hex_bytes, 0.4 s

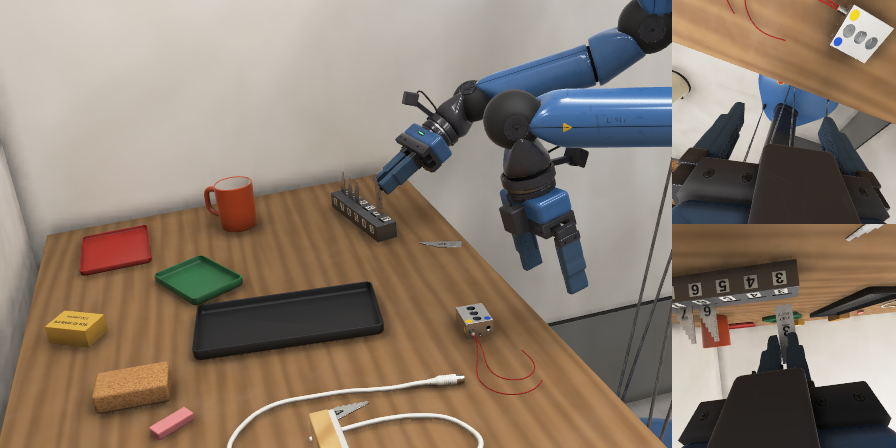R 32 528 1376, -79 50 -35, 43 5 -90, 11. L 241 532 993, 22 98 -2, -36 10 93, 94. Base. Camera 628, -4 40 92, 99 11 0

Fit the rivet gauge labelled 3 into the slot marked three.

81D7FB8138267EC885FFF800800800800800800000800800800
